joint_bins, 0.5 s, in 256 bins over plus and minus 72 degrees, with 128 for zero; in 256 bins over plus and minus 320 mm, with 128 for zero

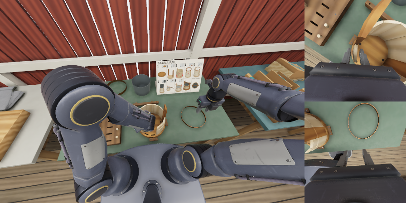R joints 0 -6 -15 122 -24 61 -4, 297 -336 259, 0 0 -100, 0 -100 0, 45. L joints -60 42 -11 130 -59 36 134, 312 34 137, 37 21 -91, 49 -87 0, 26. Torso joints 528. Base. Camera 43 -11 771, 57 -7 -82, -13 -99 0

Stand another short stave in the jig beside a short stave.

128 128 128 128 128 128 128 104 129 105 136 126 147 149 106 61 128 128 128 128
